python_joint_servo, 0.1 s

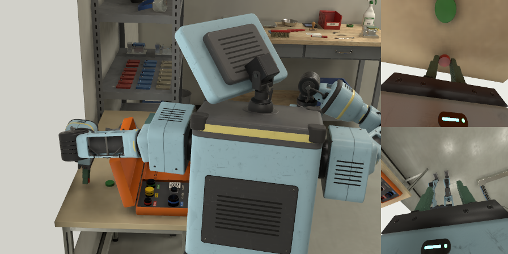R joints 90 34 -61 119 -84 115 -96, 354 -141 298, 0 0 -100, 1 -100 0, 58. L joints 17 79 -23 76 -102 74 -88, 327 674 36, -2 8 -100, -98 -18 1, 28. Torso joints 513. Base. Camera -1269 -52 1052, 89 17 -41, 20 -98 3
right.servo_j([1.572, 0.591, -1.064, 2.078, -1.473, 1.999, -1.673])
right.gripper.move(0.058)
left.servo_j([0.305, 1.379, -0.410, 1.323, -1.788, 1.288, -1.535])
left.gripper.move(0.028)
torso.move(0.513)
base.move(0.000, 0.000, 0.000)

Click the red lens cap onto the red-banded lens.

left.servo_j([0.294, 1.458, -0.388, 1.364, -1.720, 1.319, -1.532])
left.gripper.move(0.020)
